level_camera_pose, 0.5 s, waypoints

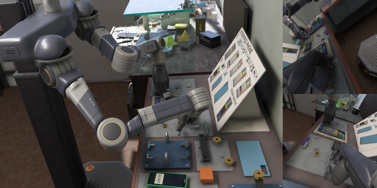R 66 745 949, -35 94 2, 20 5 98, 9, tips 18 30 106, 18 64 108, 6 43 74, -10 40 66, -22 39 59. L -2 768 1253, -1 100 0, -2 0 100, 4, tips 18 -33 106, 18 -60 108, 6 -44 68, -10 -41 61, -21 -40 55. Base. Camera 765, -6 52 85, 99 11 0
R516686487465594502520505598009t500500500i500500500m500500500r500500500l500500500 L500692563499600500498500600004t500500500i500500500m500500500r500500500l500500500 B500500500

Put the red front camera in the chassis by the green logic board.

L501686562499600500498500600002t500499499i500502499
